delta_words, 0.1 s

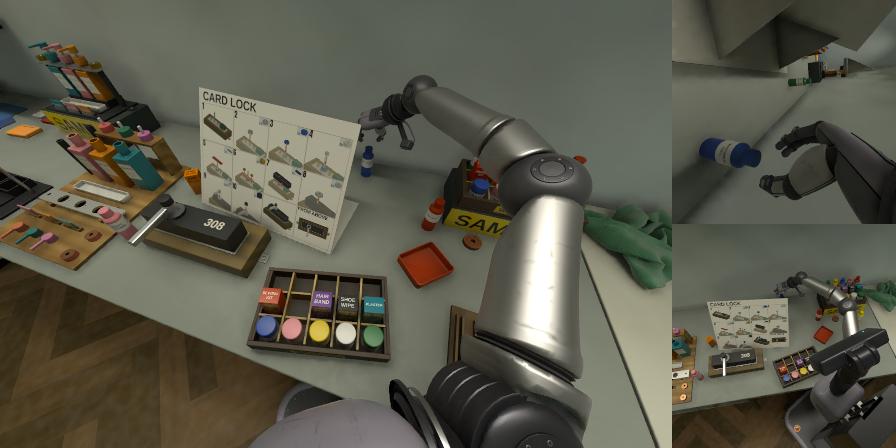R 97 361 599, 13 85 51, -97 0 24, 36, tips 12 15 105, 20 64 106, 5 64 106, -8 34 55. Base. Head -13 52. Camera 494, 0 78 62, 100 0 0

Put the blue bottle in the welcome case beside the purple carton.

R right 0 tipaway 0 open 1t500500500i500501500m500499500r500500500 B500500500
